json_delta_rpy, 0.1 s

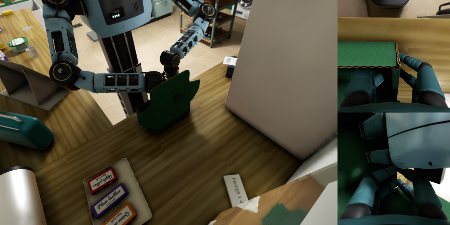R 465 30 79, 0 63 -78, 0 78 63, 0, tips 19 1 126, 19 11 133, -19 11 133, -19 1 126. L 406 40 24, 14 0 -99, 0 100 0, 6, tips 19 12 128, 19 -9 129, -19 -9 128, -19 12 128. Base. Camera 902 -349 656, -54 36 -76, 62 78 -6

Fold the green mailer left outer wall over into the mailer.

{"left": {"grip": 0.02, "index": {"index_x": 0.0, "index_y": -1.2, "index_z": 0.1}}}
